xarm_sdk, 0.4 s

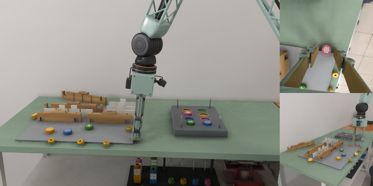R 649 120 41, 9 6 -99, -62 79 0, 54. Base. Camera -81 958 530, 62 -73 -29, -76 -65 0
arm.set_servo_cartesian([648.5, 119.7, 41.0, -179.8, 6.2, -141.8])
arm.set_gripper_position(260)
base.move(0.0, 0.0, 0.0)

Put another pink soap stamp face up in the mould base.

arm.set_servo_cartesian([648.8, 120.1, 38.7, -179.7, 6.4, -141.8])
